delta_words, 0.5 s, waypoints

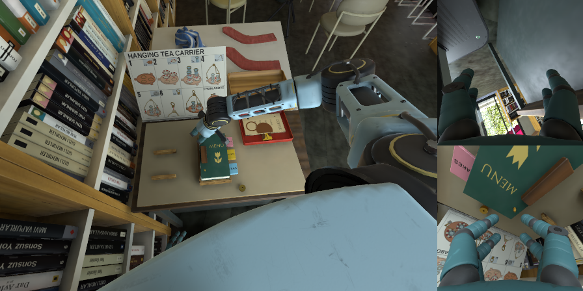R -60 621 413, -27 92 28, -70 1 -72, 34, tips 19 -26 131, 19 25 131, -19 25 131, -19 -25 131. L -138 881 11, 52 66 54, -30 -46 84, 112, tips 19 66 131, 19 -66 131, -19 -66 131, -19 66 131. Base. Head -27 60. Camera 1530, 0 87 50, 100 0 0

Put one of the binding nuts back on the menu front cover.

R right 4 down 33 away 77 tipnear 2 ccw 43 tipright 3 open 1t500500500i500500500m500500500r500500500 L right 0 B500500500 E500499
